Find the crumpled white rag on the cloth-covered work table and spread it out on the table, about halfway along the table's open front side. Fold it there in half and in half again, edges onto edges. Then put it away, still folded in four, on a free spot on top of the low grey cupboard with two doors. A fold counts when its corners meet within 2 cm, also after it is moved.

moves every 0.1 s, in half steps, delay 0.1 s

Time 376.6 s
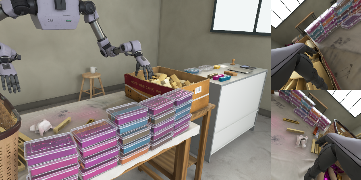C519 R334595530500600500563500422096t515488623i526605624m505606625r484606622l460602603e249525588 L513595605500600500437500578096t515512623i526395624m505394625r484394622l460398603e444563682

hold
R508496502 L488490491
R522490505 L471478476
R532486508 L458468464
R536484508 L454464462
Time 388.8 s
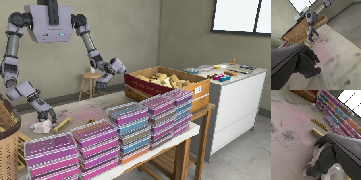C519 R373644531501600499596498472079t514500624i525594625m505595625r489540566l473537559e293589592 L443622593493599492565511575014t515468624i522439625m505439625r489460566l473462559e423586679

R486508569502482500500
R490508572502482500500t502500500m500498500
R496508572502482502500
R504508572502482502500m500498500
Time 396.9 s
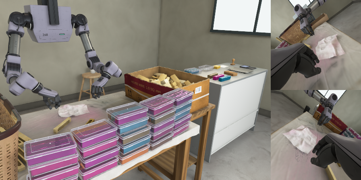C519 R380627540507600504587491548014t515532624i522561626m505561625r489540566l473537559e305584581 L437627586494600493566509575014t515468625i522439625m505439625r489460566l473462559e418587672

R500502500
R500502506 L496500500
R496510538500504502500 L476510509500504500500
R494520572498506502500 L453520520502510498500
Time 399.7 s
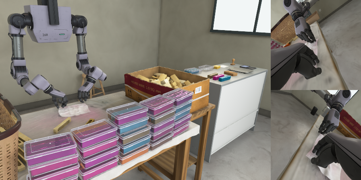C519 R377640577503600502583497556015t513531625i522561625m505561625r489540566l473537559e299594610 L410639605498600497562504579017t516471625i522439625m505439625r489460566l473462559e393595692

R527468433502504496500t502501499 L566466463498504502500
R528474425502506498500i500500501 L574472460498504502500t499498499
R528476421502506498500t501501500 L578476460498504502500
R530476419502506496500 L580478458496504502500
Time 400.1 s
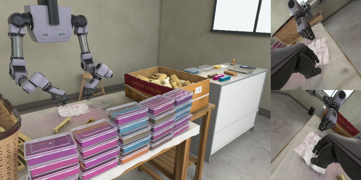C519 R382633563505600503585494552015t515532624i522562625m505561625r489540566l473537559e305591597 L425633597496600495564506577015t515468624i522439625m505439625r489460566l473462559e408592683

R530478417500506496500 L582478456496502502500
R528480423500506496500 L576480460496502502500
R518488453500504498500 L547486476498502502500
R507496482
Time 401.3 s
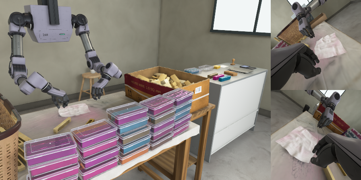C519 R387631554506600503589494545014t515532625i522561626m505561625r489540566l473537559e308590595 L432631587496600495568507573014t515468624i522439625m505439625r489460566l473462559e412589672

R493528564498508502500 L430528490502508498500
R494530548500506502500 L448528491502506498500
R494532536500504502500 L460532494
R497534524500502502500 L472532497500502500500
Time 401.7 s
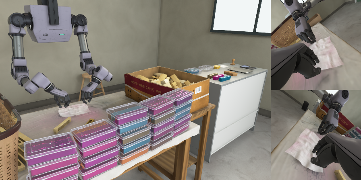C519 R385637567504600502591496541014t515532625i522561626m505561625r489540566l473537559e304593606 L418637586497600497572504570014t515468624i522439625m505439625r489460566l473462559e402591671

R499536510 L488536499
R500534502 L498534500
R500520500 L502520500
R498510506 L498508506
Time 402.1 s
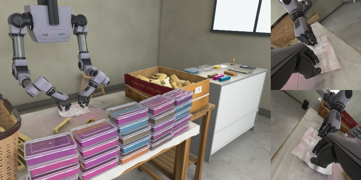C519 R385643569503600501591497540014t516532625i522561626m505561625r489540566l473537559e304593608 L416644586497600497572504569015t516468624i522439625m505439625r489460566l473462559e401591671

R495510520500494500500 L491508524500496500500
R492510534500490500500t499500500 L486508543500490500500t499499501
R490510544502488500500 L483506555502488500500
R490510548502488500500 L483506559502488500500t501500500i500501499m500502499
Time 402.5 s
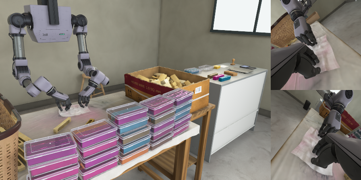C519 R385643572503600500590497544014t513532624i522561626m505561625r489540566l473537559e304594611 L414644590498600497569504572011t514465623i522439625m505439625r489460566l473462559e397593678

R488510545502486500500 L483506557500488502500t502496499i500505499m500505499r500500498l500500498
R488510545502488500500t503500500 L481506557500486502500r500500497
R488508545502488500500t504500500 L481506555502486500500t501499500i500503500l500500497
R488508543502488500500t505500500 L483504551502488500500r500500497
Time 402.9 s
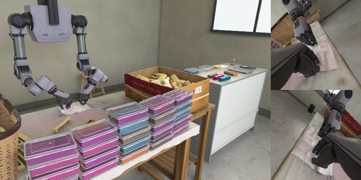C519 R383643580503600500585497552014t512533624i522561626m505561625r489540566l473537559e304595617 L411644601498600496562504578002t515460622i521443624m505443624r489460564l473462558e391595690

R492508530502492500500 L490504538t500503501r500500497l500500498
R495506516t504499501 L495502522500498500500t500504501i500499500m500499500r500499498l500499498
R494488508502502500500 L497484512498498502500i500499501m500499501l500499499
R490470509504504496500 L495466512496496502500t500504501r500500501l500500501
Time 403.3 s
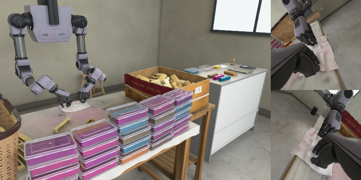C519 R382643584503600501583497556013t516533624i522561626m505561625r489540566l473537559e303595619 L409644607498600496558504581004t515462623i521443624m505443624r489459561l473462555e389595696

R486464509505510490500t499500500 L497464516492492504500t500505501i500496501m500496501r500501505l500501505
R480472507505516486500t498500500 L495472522488488505500
R473486511505522482500 L492486530484484507500
R469492516505524480500 L492492536482482507500
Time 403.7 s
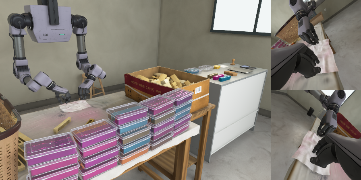C519 R379637586511599503587489548014t516532625i522561626m505561625r489540566l473537559e294595623 L408637610496599489552512584013t515467624i522439625m505439625r489460565l473463559e388595705

R467496518505526478500t499500500 L492496536480482507500
R467498516505526476500 L492496536478480507500
R467498514505528476500 L490500536478480509500
R467498516505528478500 L490500536478480509500
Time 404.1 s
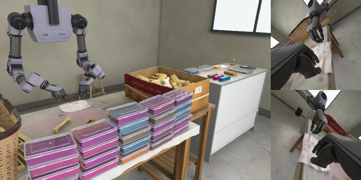C519 R373636590528596503591473530014t515532625i522561626m505561625r489540566l473537559e278592631 L407636617493596473539528588014t515468624i522439625m505439625r489460566l473463560e384591720

R469498516505526478500 L492498536478480507500
R469500516505526478500 L492498536480480507500
R467500516505526478500 L490498536480480507500
R467500516505528476500 L490500536478480507500
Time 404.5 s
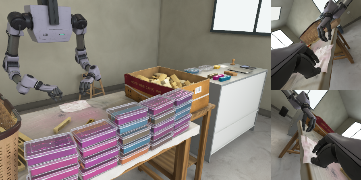C519 R367635593543590500590457511014t515532625i522561626m505561625r489540566l473537559e268586642 L405635624492590457524543587014t515468624i522439625m505439625r489460566l473463560e376586731

R467500516505528476500 L490500536478480507500
R471500517505526478500 L492500534480480507500
R483500511503516488500 L495500520488486505500
R496500504
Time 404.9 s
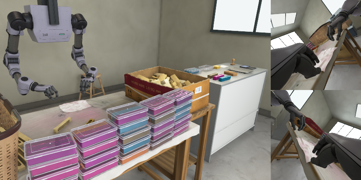C519 R361635597556582495582443492014t515532625i522561626m505561625r489540566l473537559e266581654 L403634631494582443509557582014t515468624i522439625m505439625r489460566l473463560e367581736

hold
R502500498500500500500
L498500502
R500502502500500498500t500499500i500502500m500501501 L498502502t500502500i500498500m500498500
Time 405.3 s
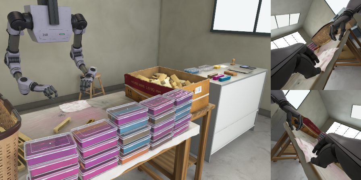C519 R361634596557582494582443491014t515532625i522561626m505561625r489540566l473537559e266581654 L403634631494582443508558581014t515468624i522439625m505439625r489460566l473463560e366581736

R504512500498500494500t500495500i500505500m500505501 L500514496494500500500t500505500i501495500m500494500
R506524498499500488500t500492500i501508500m500508500 L501524490488500501500t500509500i501491500m500491500
R508530496499500486500t500489500i501510500m500510500 L499530490486500501500t500511500i501489500m500489500
R508532496499500486500t500489500i501511500m500511500 L499532490484500501500t500512500i501489500m500489500
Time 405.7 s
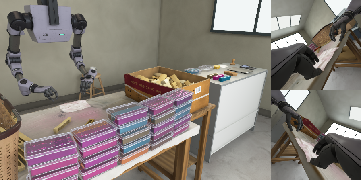C519 R362638596562578493578438492025t515527625i522567626m505567625r489540566l473537559e270583654 L403638630494578438508562578027t515474624i522432625m505432625r489460566l473463560e365583732

R508534498499500486500t500490500i501510500m500510500 L499532490484500501500t500509500i501491500m500491500
R508534498499500484500 L501534488486500501500
R508532498499500486500 L501532490486500501500
R510530499499500486500 L499532488486500501500
